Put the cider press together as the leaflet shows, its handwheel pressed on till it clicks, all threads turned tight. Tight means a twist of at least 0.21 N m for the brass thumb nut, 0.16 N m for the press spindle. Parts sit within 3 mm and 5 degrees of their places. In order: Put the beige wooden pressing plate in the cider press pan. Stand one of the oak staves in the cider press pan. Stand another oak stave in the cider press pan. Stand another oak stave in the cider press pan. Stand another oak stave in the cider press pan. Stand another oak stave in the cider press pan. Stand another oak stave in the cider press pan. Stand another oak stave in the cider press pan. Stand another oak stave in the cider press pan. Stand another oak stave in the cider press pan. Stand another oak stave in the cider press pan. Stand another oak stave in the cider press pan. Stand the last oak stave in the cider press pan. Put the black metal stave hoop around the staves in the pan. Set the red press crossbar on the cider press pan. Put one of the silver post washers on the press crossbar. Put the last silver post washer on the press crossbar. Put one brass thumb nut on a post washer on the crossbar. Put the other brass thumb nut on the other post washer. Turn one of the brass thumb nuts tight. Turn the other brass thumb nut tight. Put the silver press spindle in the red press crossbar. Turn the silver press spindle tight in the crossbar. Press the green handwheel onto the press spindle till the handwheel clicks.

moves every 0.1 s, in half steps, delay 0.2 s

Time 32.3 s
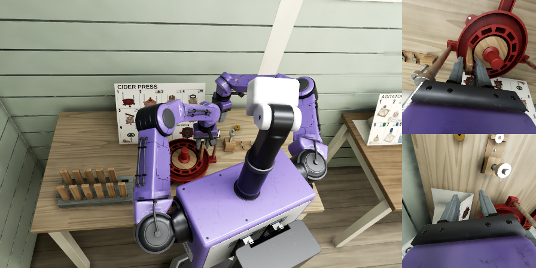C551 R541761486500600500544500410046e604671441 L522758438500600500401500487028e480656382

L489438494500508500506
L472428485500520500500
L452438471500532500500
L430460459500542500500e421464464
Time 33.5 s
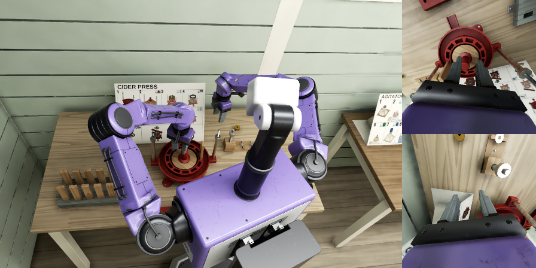C551 R541761486500600500544500410046e604671441 L495747422500600501408500539034e454645368

L408522444500550500500e416524438
L408522444499550499500e418528434
L408522444499552501500e425528430
L406522445499552501500e430532426
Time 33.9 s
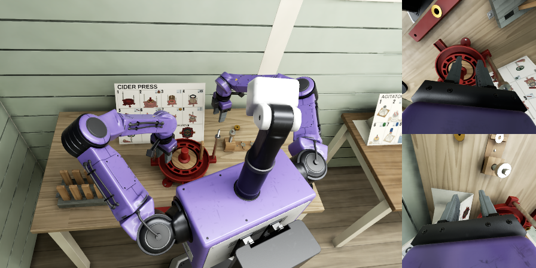C551 R541761486500600500544500410046e604671441 L480750414500600501423500563034e440648359

L409524445499552501500e434534422
L407526446500550500500e438538418
L409526445500550500500e443538414
L409528445500550500500e448544414
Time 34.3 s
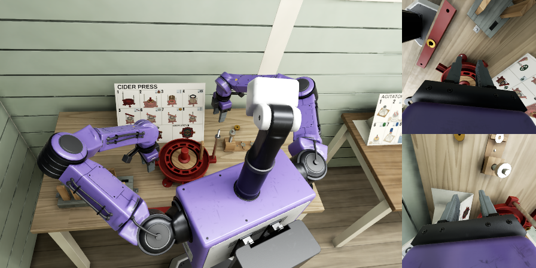C551 R541761486500600500544500410046e604672441 L466754405501600500444500583034e428653347

L409530445499550501500e454542412
L412534448499550501500e461548416
L426540454499544501500e472544434
L446550468500534500500
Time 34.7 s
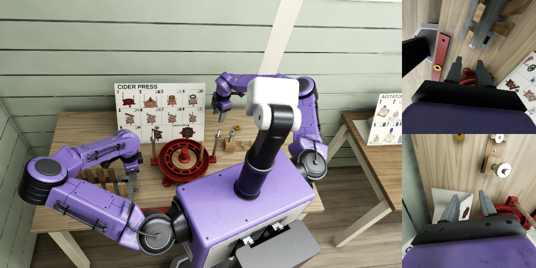C551 R541761486500600500544500410046e604671441 L451758396501600500469500595034e419660333

L468556480500522500500
L485558492
L494546497
L499528499
